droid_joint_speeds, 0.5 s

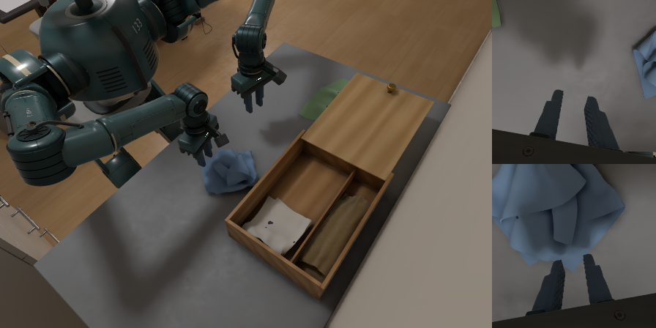R joints 106 20 -106 108 -78 75 74, 382 -29 47, -1 0 -100, 18 -98 0, 25. L joints 113 46 -109 117 -77 82 56, 396 175 89, 0 0 -100, -19 -98 0, 28. Torso joints 258. Base. Camera 833 -355 739, -40 43 -80, 79 62 -6

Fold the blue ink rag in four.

[-0.03, -0.02, -0.03, 0.01, -0.06, -0.04, 0.06, 0.78, 0.00, 0.00, 0.00, 0.00, 0.00, 0.00, 0.00, 0.74, 0.000, 0.000, 0.000, 0.000]
